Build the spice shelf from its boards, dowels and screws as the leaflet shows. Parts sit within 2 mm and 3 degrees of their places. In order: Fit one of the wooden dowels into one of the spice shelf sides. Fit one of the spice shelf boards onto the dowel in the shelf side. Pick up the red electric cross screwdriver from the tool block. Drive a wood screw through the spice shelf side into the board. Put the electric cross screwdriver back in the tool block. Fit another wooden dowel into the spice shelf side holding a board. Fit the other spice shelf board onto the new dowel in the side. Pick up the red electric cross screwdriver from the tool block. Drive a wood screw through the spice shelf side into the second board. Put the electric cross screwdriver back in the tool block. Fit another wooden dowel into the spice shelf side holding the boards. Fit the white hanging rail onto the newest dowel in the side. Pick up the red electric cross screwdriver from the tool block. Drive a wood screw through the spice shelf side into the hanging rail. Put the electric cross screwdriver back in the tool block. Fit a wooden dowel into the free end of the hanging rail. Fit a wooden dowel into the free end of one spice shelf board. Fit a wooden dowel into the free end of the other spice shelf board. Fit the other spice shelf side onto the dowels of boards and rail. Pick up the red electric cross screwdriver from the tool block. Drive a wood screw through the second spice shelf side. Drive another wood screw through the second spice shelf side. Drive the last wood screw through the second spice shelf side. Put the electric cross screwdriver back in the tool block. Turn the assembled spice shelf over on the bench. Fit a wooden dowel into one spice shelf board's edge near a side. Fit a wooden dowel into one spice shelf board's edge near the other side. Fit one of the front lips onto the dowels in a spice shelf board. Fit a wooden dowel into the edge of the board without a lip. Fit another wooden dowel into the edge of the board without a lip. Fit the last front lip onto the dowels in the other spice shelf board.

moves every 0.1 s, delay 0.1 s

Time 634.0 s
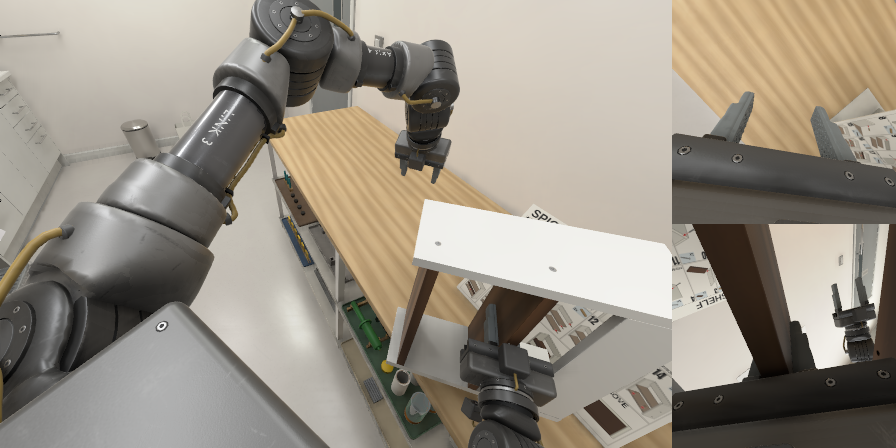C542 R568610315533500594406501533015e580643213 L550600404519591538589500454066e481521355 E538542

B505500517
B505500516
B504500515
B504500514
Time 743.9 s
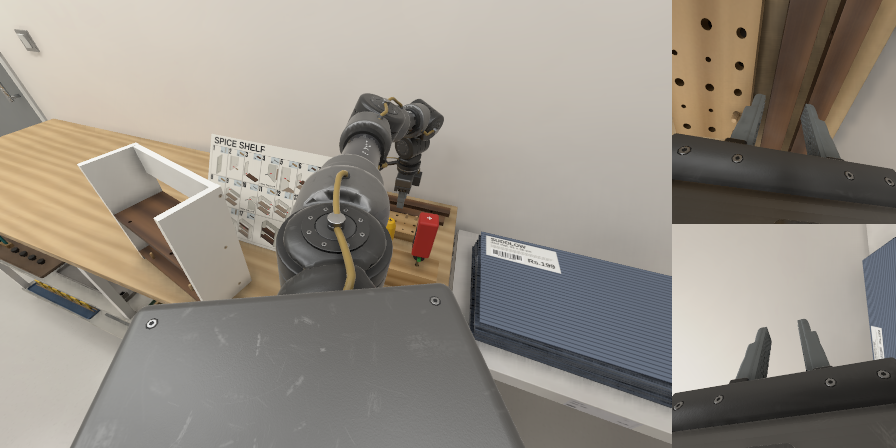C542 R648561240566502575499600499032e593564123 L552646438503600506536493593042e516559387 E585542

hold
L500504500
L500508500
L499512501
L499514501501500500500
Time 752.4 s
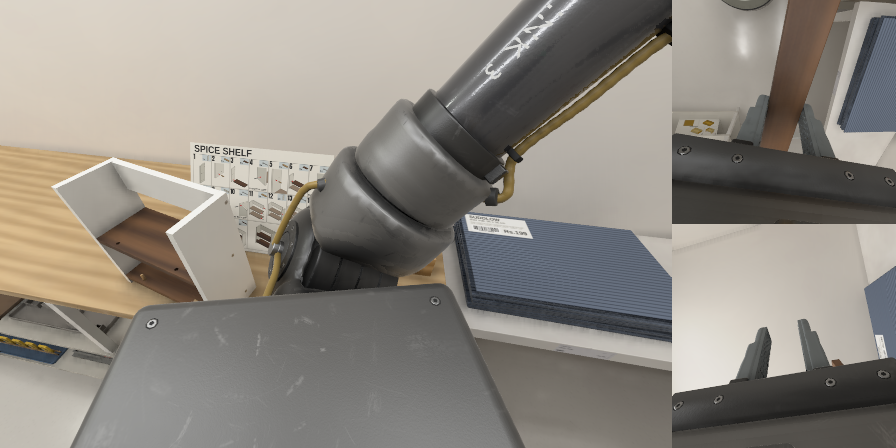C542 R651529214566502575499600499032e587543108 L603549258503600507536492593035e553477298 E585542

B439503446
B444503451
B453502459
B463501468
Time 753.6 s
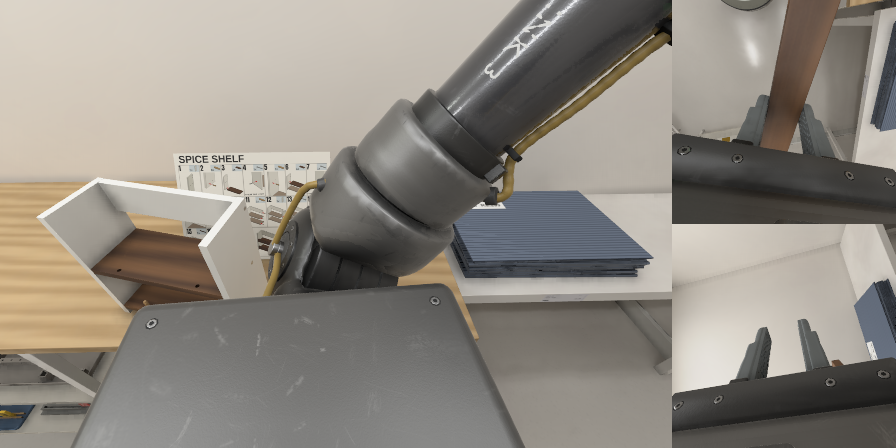C542 R651529215566502575499600499032e581543105 L603549259503600507536493593035e551477295 E585542

R499500501 B500500530
B500500535
R501500502 B500500539
L499500502 B500500544
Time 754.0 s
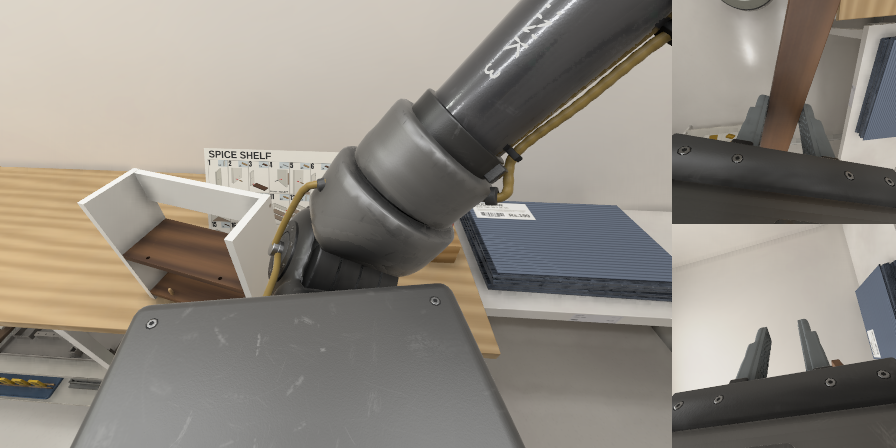C542 R650529215566502575499600499032e580543104 L603549259503600507536493593035e551477295 E585542

B500500548
B500500551
R499500501 B500500555
B500500560
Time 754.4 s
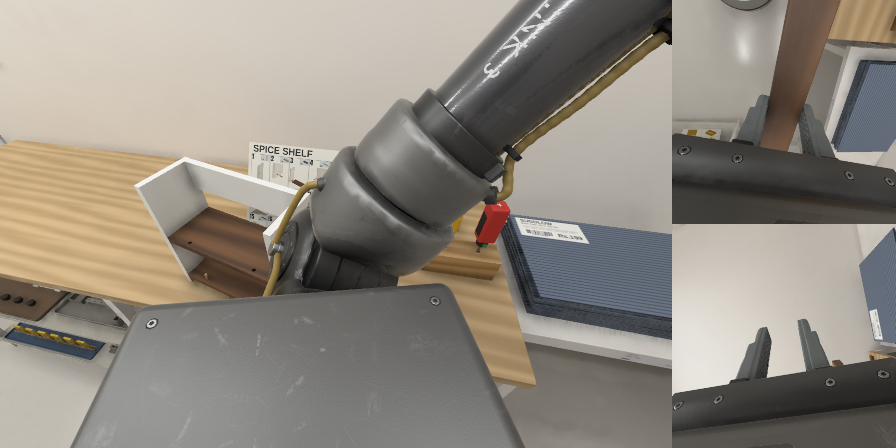C542 R651529215566502575499600499032e579542104 L603549259503600507536493593035e552477295 E585542

B500500563
B500500567
B500500570
B500500573
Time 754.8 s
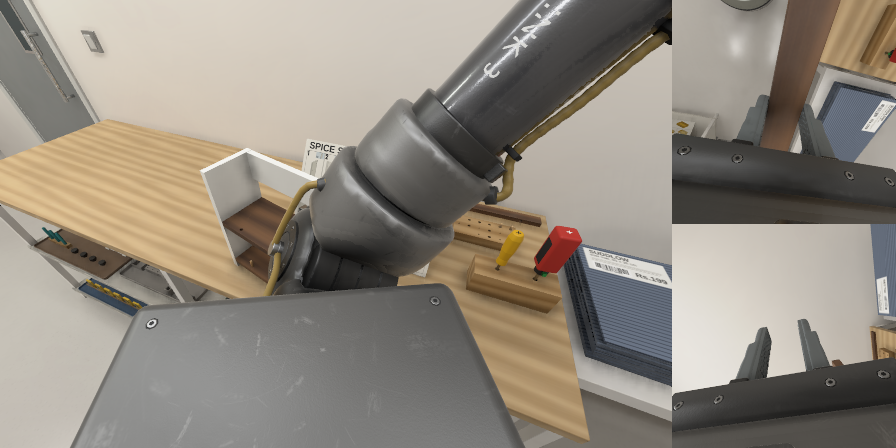C542 R651529215566502575499600499032e578543103 L603549259503600507536493593035e552477295 E585542

B500500576
R500500501 B500500578
B500500579
R499499501 L499499501 B500500582
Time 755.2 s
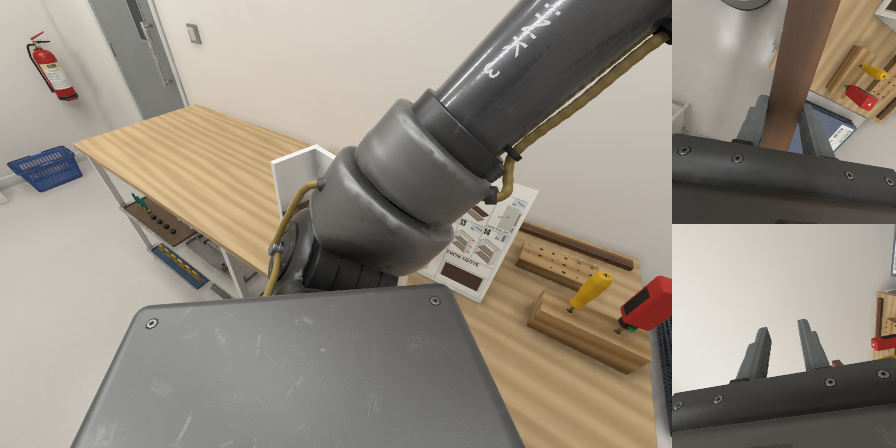C542 R651529215566502575499600499032e578543103 L603549259503600507536493593035e552477294 E585542

B500500584
B500500584
B500500585
B500500586
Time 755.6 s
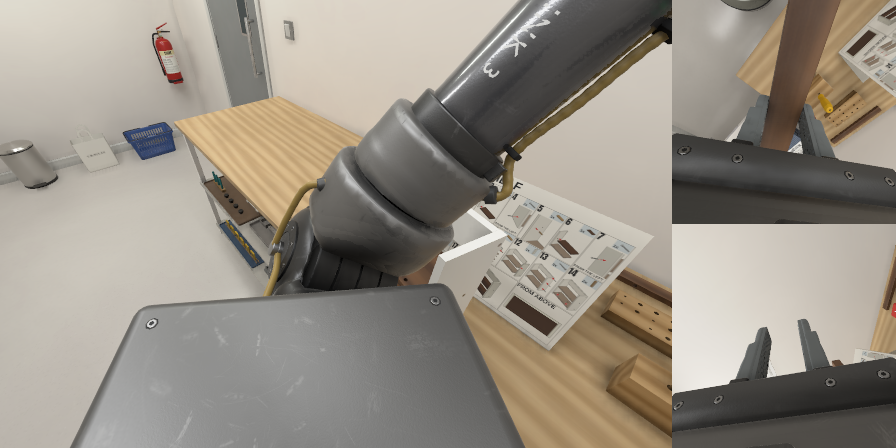C542 R651529215566502575499600499032e582542106 L603549259503600507536493593035e550477296 E585542

B500500587
B500500586
B500500587
B500501587
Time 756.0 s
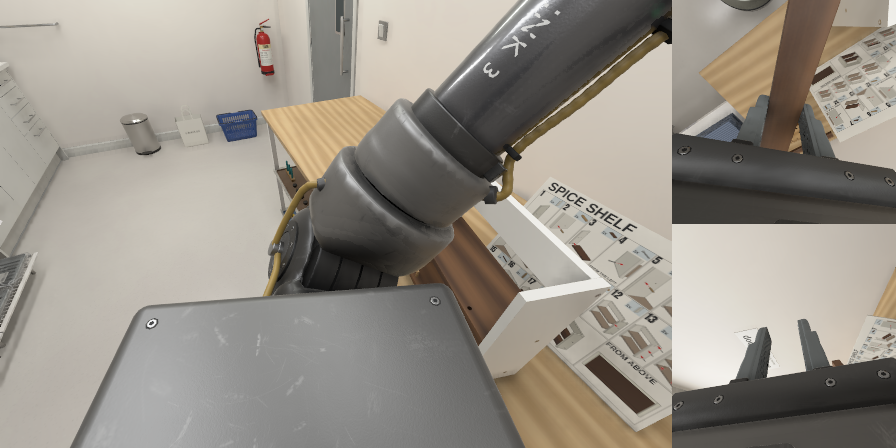C542 R651529215566502575499600499032e578542103 L603549259503600507536493593035e553477294 E585542

B500501586
B500501585
B500501584
B500501582
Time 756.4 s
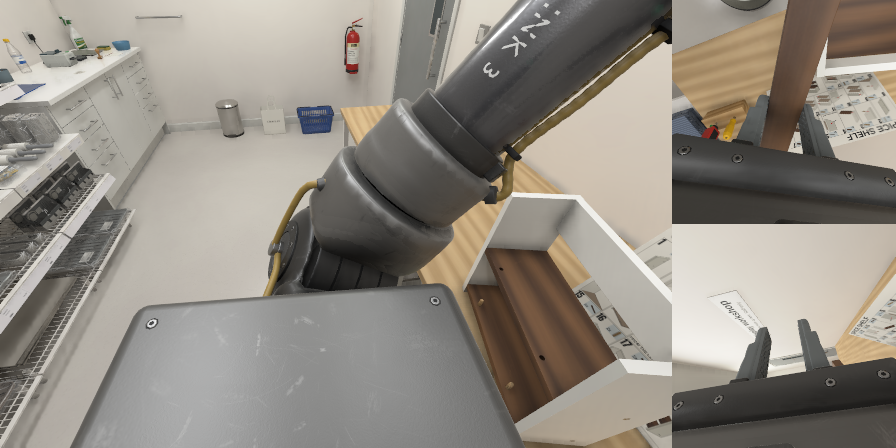C542 R651529215566502575499600499032e578542103 L603549259503600507536493593035e553477294 E585542

B500501580
B500501577
B499501575
B499501573
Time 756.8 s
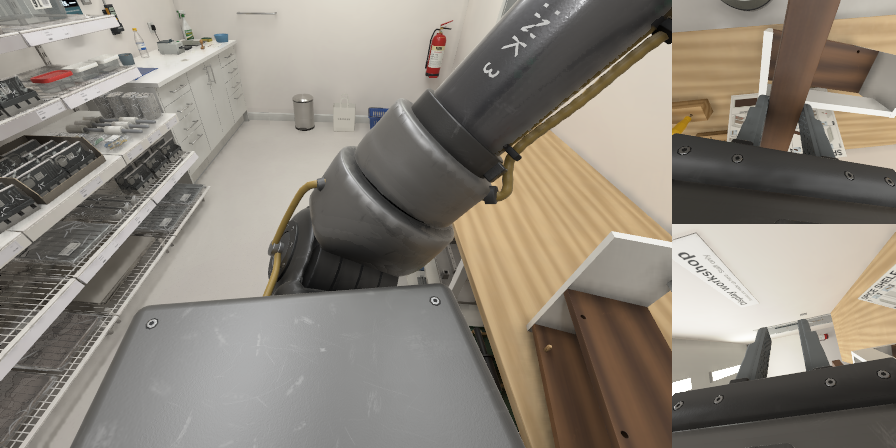C542 R651529215566502575499600499032e578542103 L603549259503600507536493593035e552477294 E585542

B500501569
B500501566
B500501563
R500500499 L500500499 B500501559
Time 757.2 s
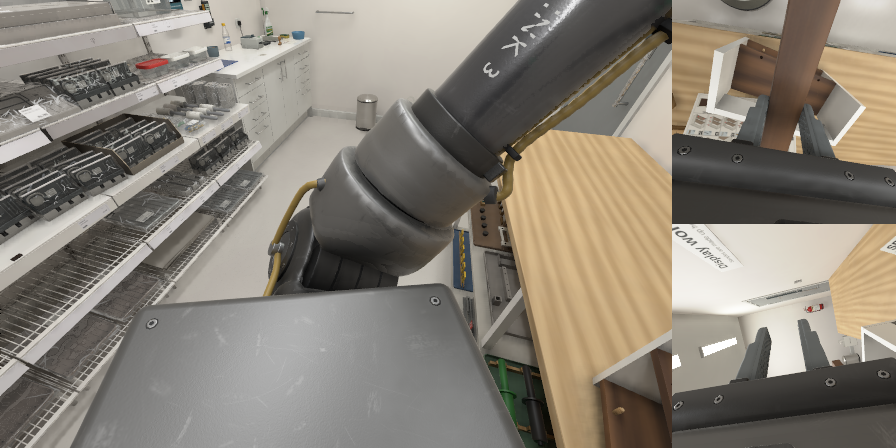C542 R651529215566502575499600499032e579542104 L603549259503600507536493593035e552477295 E585542

B499501556
B499501551
B500501548
B500501543
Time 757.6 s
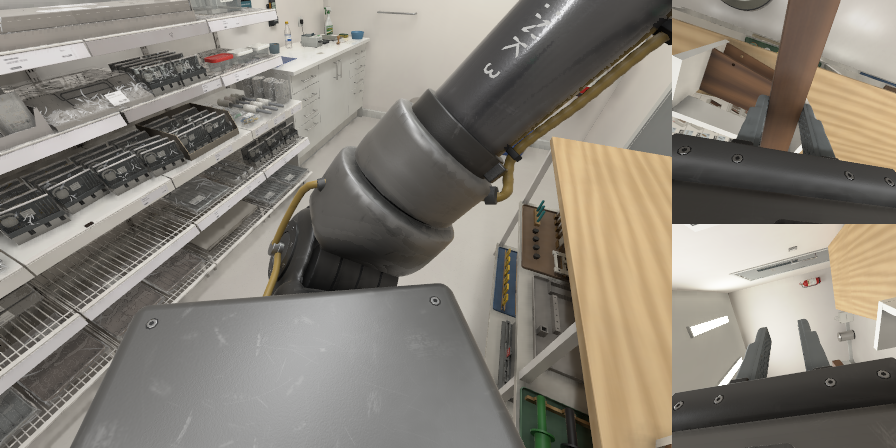C542 R651529215566502575499600499032e580543104 L603549259503600507536493593035e552477295 E585542

R500500499 B499501538
B499501534
L499499499 B500501530
L499499499 B500501524
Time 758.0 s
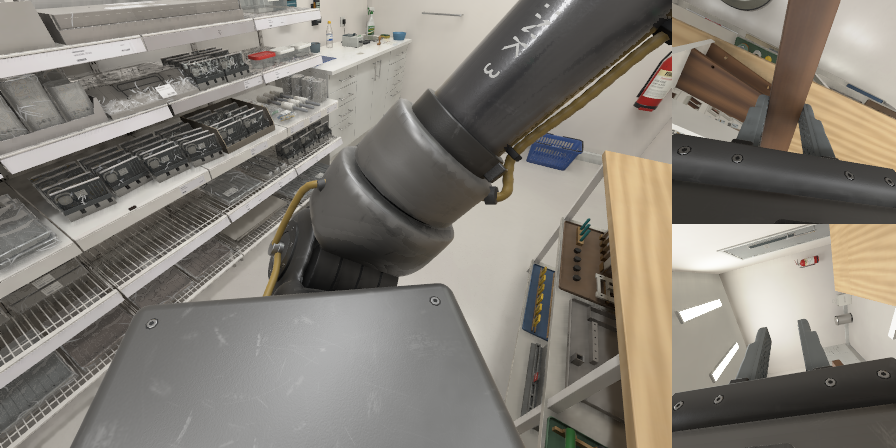C542 R651529215566502575499600499032e582543106 L603549259503600507536493593035e551477296 E585542

R500500499 B499501519
B499501515
R499500498 B500501510
L499499499 B500501505
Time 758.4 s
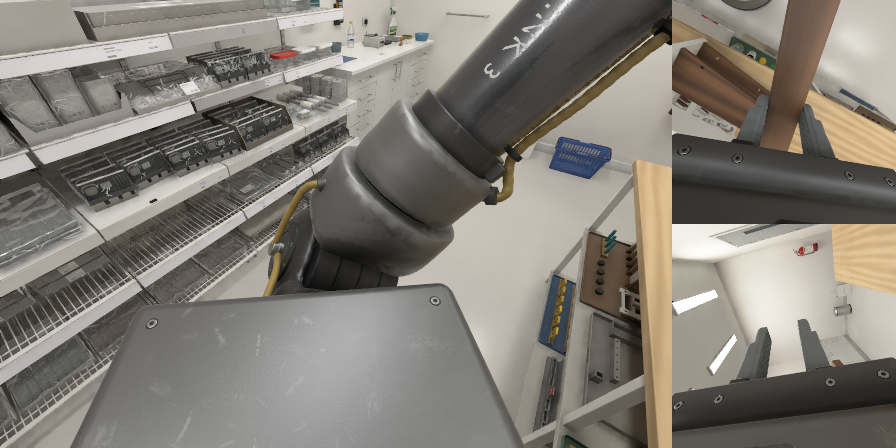C542 R651529215566502575499600499032e581543105 L603549259503600507536493593035e551477296 E585542

hold
hold
B500500500
R499503500e500503500 L500503500e500503500
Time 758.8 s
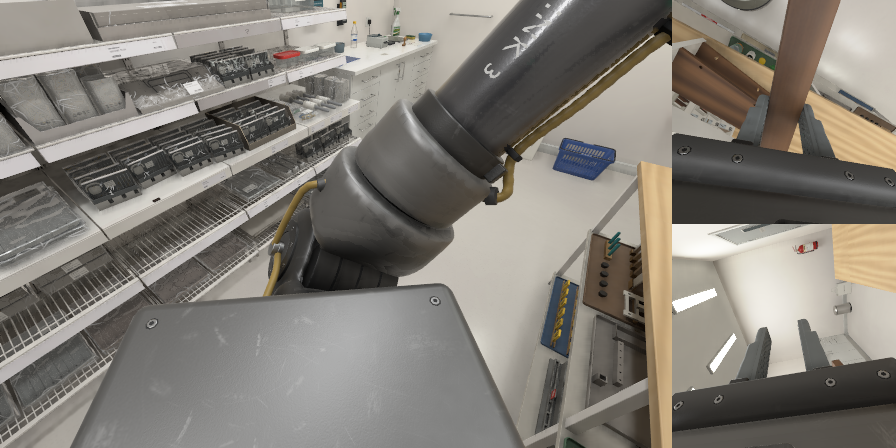C542 R651529215566502575499600499032e582543106 L603549259503600507536493593035e551477296 E585542

R500510501e500510500 L500510501e500510500
R500519500e500519500 L500519501e501518501
R501525500e500524500 L500525500e502523502
R500527500e500526499 L500527499e503524502
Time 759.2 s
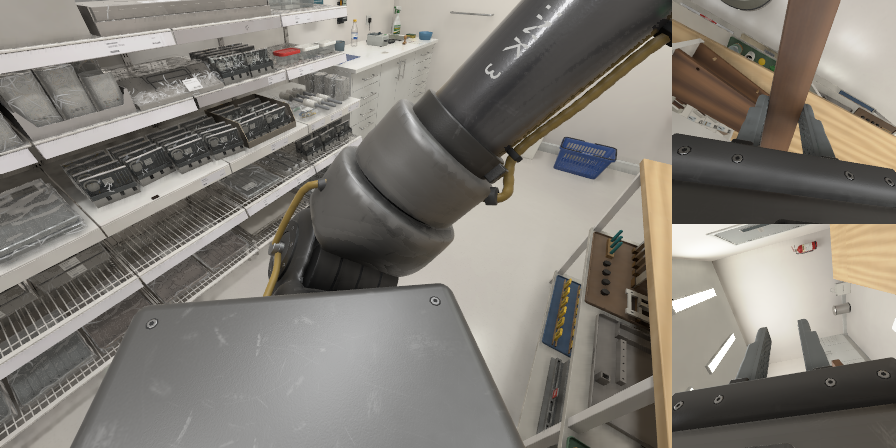C542 R651530215566502575499600499032e582542105 L603550259503600507536493593035e551476296 E585542

R500524500e500524500 L500524500e501523501
R499521500e500522500 L499521500e499522500
R499518500e500520500 L499517500e497521498
R499513500e500515501 L499512500e496517497
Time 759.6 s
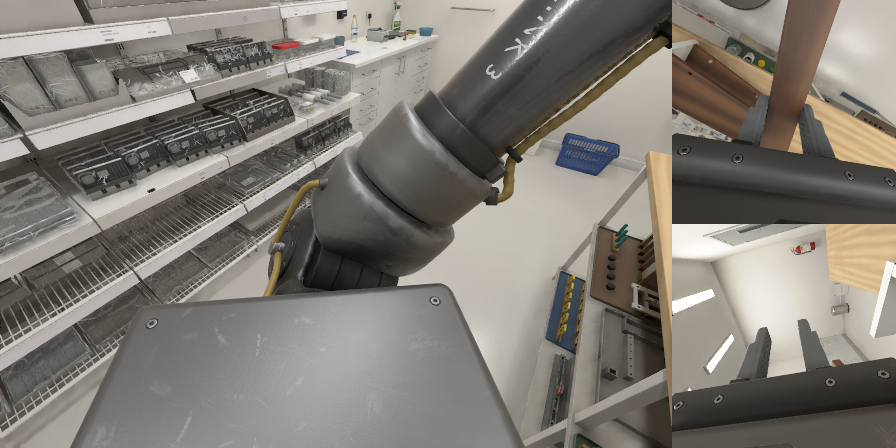C542 R650530215566502575499600499032e582543105 L603550259503600507536493593035e552476297 E585542

hold
hold
hold
hold
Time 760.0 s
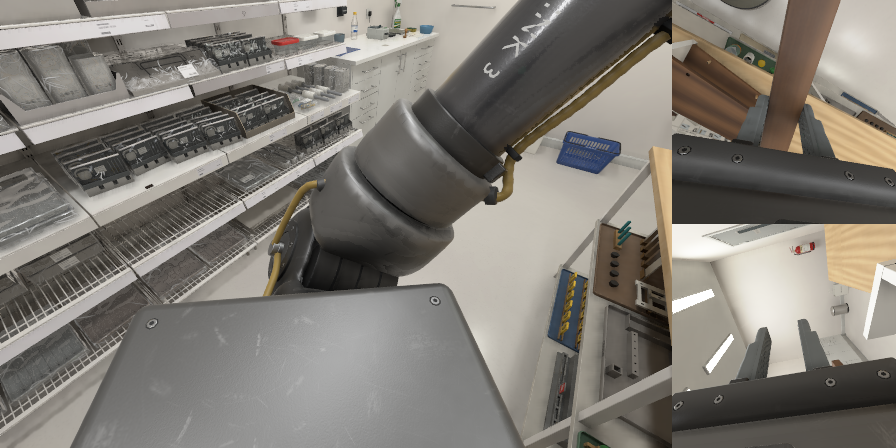C542 R650529215566502575499600499032e582543106 L603549259503600507536493593035e551477296 E585542

hold
hold
R500500500 E491500
E472500
E446500
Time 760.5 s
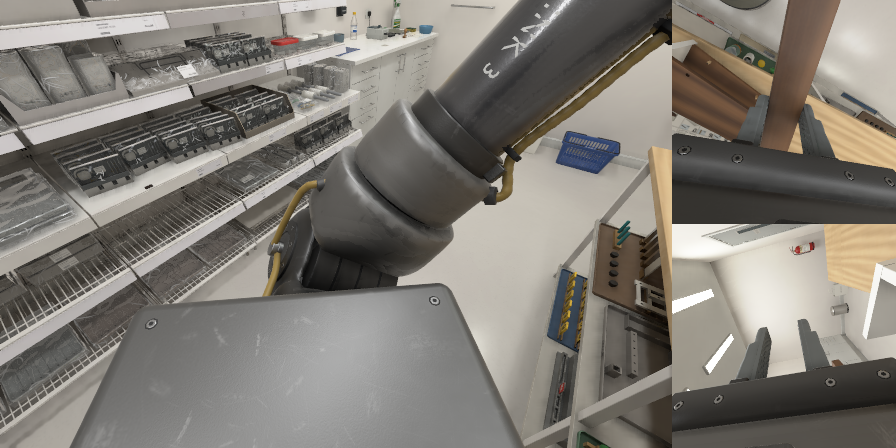C542 R651529217565502576499600499032e584543107 L602549261503600507534493594035e549477297 E584542

E418500
E392500
E369500
E351500
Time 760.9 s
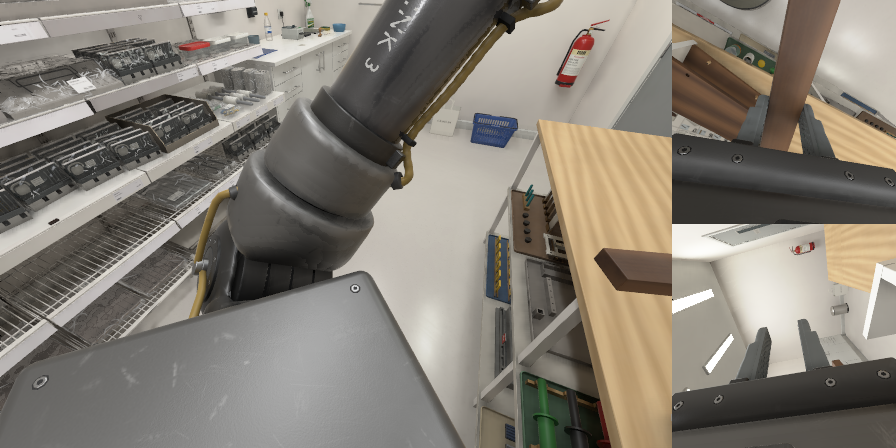C542 R648529262540502591499600499032e615543137 L589549289501600507506493600035e528477309 E567542

E337500
E329500
E326500
E330500
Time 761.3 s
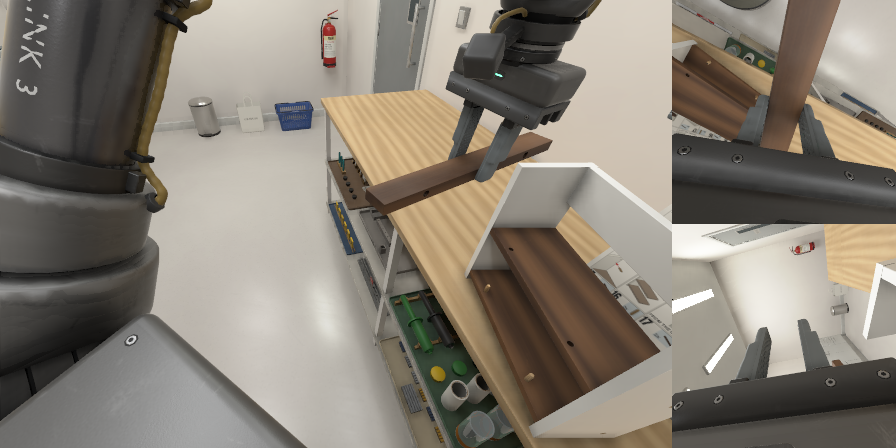C542 R593529349474502596500600498032e647543232 L530549333496600506442493581035e470477310 E528542

E338500
E352500
E370500
E393500
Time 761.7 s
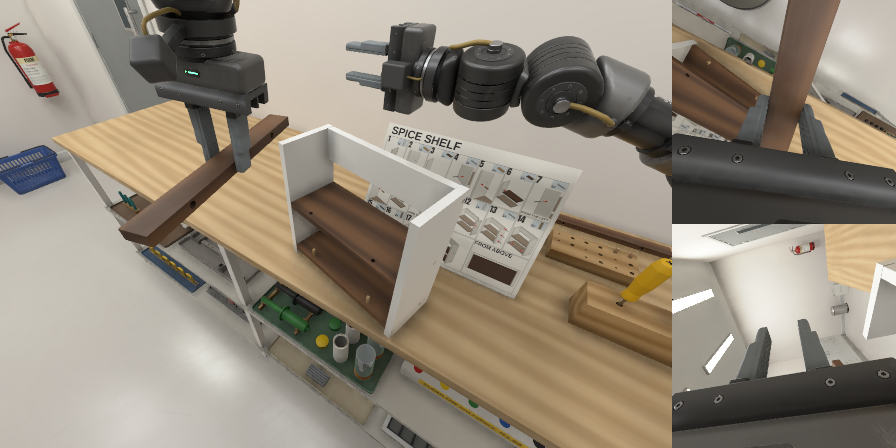C542 R491529382417502556501600499032e608543329 L454549329493600502403493523035e424477272 E487542

E419500
E449500
hold
hold
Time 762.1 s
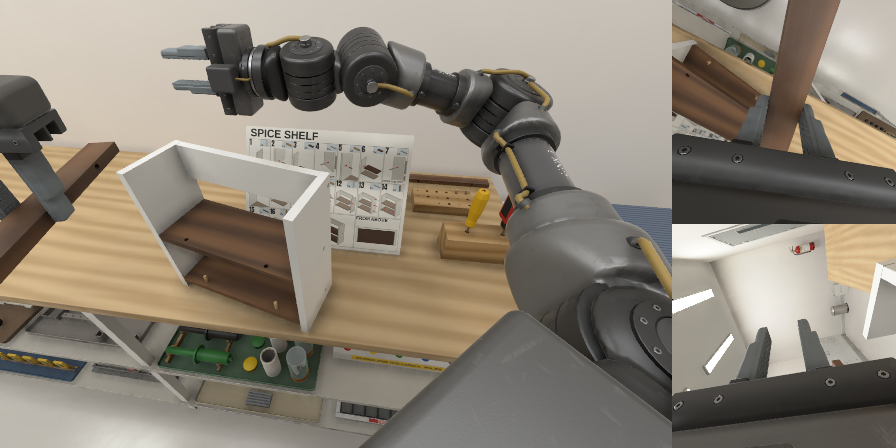C542 R431529367402502519502600500032e560543364 L418549304493600499402493483035e413477240 E464542

hold
hold
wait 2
L500500500500501500500
L501505501503504499500
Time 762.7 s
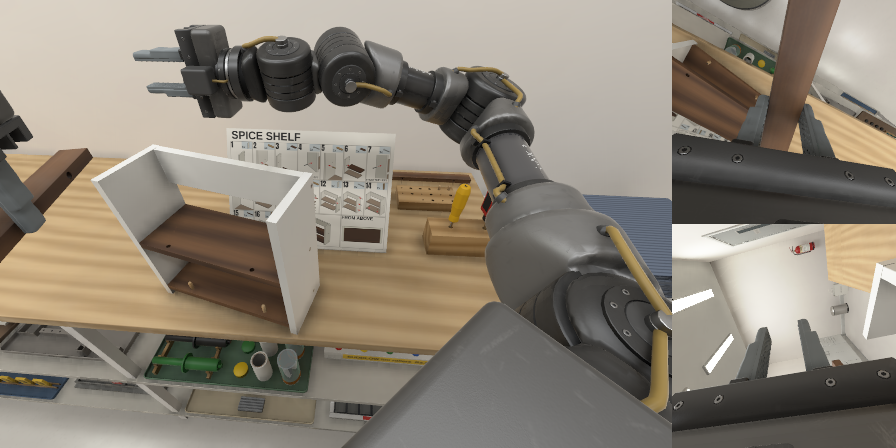C542 R426529365401502515502600500032e556543366 L415549301493600499402493480035e412477237 E462542

L503512503506509497500
L505521506511517495500
L507528509515524494500
L509533511519528495500
